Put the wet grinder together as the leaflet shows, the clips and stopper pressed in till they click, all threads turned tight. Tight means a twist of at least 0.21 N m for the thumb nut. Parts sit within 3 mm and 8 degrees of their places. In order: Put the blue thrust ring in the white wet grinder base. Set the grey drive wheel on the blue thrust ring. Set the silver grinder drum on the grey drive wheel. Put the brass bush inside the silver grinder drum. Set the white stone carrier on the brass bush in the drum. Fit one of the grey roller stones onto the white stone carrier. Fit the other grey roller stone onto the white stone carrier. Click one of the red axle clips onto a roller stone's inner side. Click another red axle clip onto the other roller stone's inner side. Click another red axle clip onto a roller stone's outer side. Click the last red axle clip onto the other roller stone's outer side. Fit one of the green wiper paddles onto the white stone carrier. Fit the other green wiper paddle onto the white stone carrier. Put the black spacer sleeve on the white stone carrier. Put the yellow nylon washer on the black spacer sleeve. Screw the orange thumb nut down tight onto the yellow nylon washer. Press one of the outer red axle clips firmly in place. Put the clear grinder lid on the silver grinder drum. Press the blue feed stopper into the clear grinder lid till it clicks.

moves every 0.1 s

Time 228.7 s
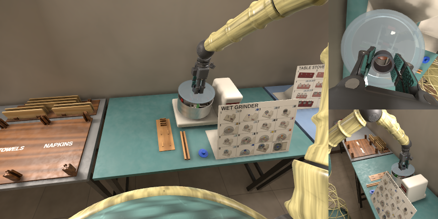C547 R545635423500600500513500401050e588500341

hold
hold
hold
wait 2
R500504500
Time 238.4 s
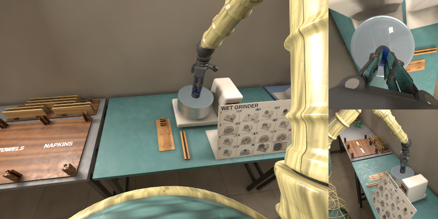C547 R545633422500600500462500408016e557490340

R500505500
R499505500
R499505500
R500506500
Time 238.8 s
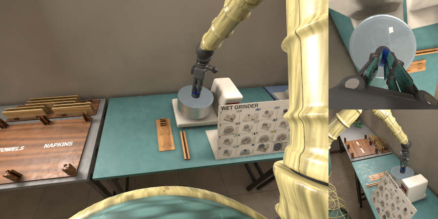C547 R545635423500600500462500408016e556492341

R500505500
R500506499
R500508499
R500510499
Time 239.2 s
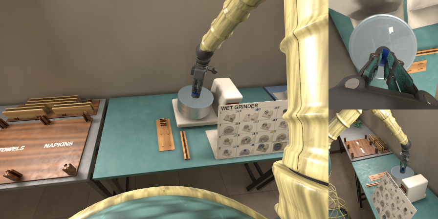C546 R545636423500600500462500408016e556492342

R500513500
R500514500
R500501500
hold
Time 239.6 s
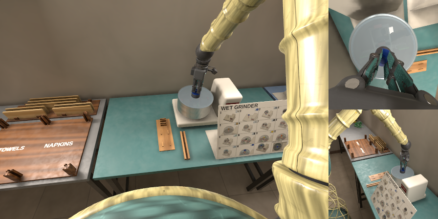C546 R545636423500600500462500408016e556492342

hold
hold
hold
hold
